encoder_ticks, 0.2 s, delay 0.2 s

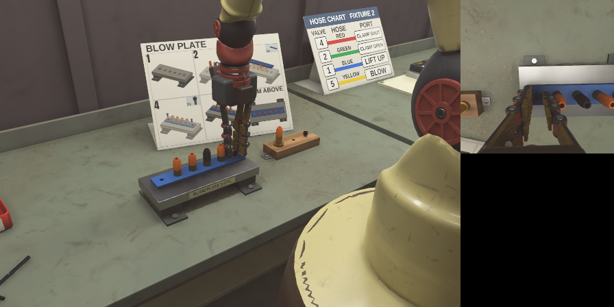R joints 31 20 40 87 0 32 168, 508 -290 948, 0 -1 -100, 33 94 -1, 18. Torso joints 337. Base. Camera 34 384 1392, 51 -71 -49, -81 -58 0
2404,2279,2504,3034,2044,2416,3961,18,337,0,0,2048

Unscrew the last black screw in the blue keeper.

2403,2279,2504,3034,2044,2416,3962,1,337,0,0,2048
